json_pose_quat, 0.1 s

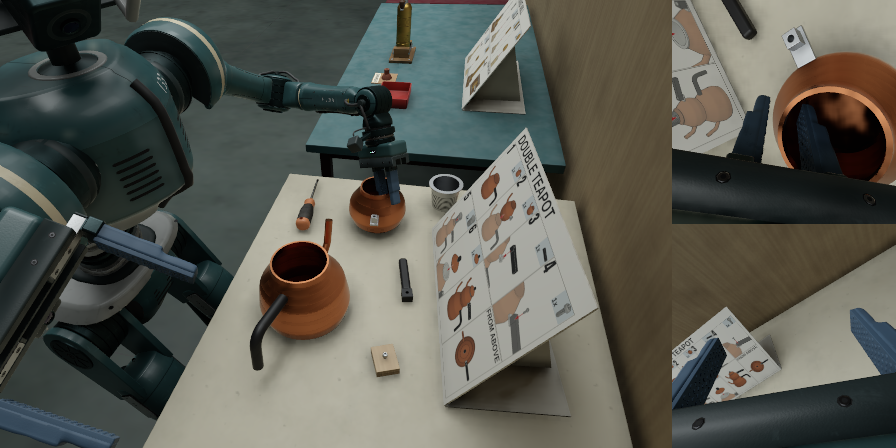R 356 -370 440, 91 4 -40, -10 -94 -34, 110. L 445 269 88, 24 -43 -87, -73 52 -46, 26. Base. Camera 543 -512 706, -21 72 -66, 97 23 -5
{"right": {"position": [0.356, -0.370, 0.440], "rotation": [0.116, -0.826, 0.138, -0.534], "gripper": 0.110}, "left": {"position": [0.445, 0.269, 0.088], "rotation": [0.017, -0.422, 0.870, -0.253], "gripper": 0.026}, "base": [0.000, 0.000, 0.000]}

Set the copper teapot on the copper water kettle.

{"left": {"rotation": [0.019, -0.422, 0.871, -0.252]}}
